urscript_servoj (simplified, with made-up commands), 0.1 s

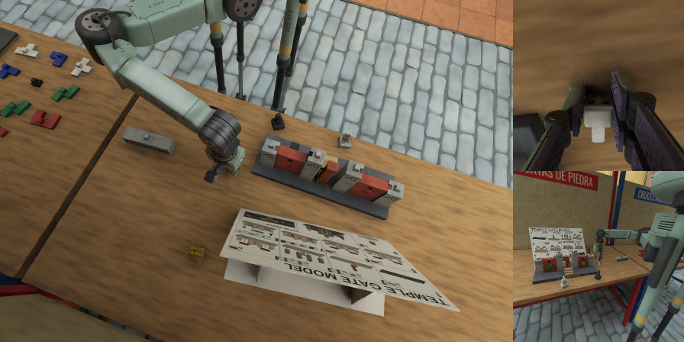R joints 41 93 -90 117 -83 89 83, 628 131 22, -7 1 -100, -14 -99 0, 23. Torso joints 618. Base. Camera 891 274 761, -36 -8 -93, -34 94 5
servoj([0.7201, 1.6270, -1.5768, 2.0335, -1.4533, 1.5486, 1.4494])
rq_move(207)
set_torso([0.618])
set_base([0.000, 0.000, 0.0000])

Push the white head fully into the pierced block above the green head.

servoj([0.7180, 1.6412, -1.5557, 2.0330, -1.4317, 1.5624, 1.4308])
rq_move(225)
